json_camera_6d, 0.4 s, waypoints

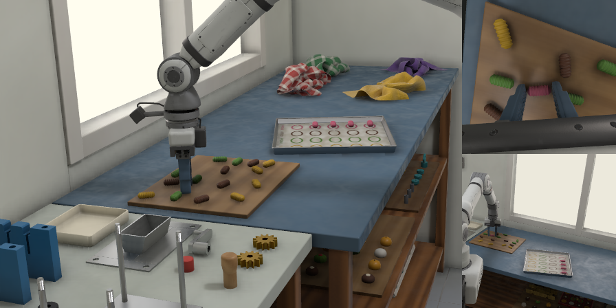R -89 59 1444, 4 96 29, -1 -29 96, 37. Base. Camera 490, -5 -96 -29
{"arm": {"position": [-0.089, 0.059, 1.444], "rotation": [-0.999, 0.046, 0.002, -0.011, -0.286, 0.958], "gripper": 0.037}, "base": [0.000, 0.000, 0.000]}

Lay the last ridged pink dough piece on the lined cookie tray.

{"arm": {"position": [-0.089, 0.058, 1.444], "rotation": [-0.999, 0.046, 0.002, -0.011, -0.286, 0.958], "gripper": 0.031}, "base": [0.000, 0.000, 0.000]}
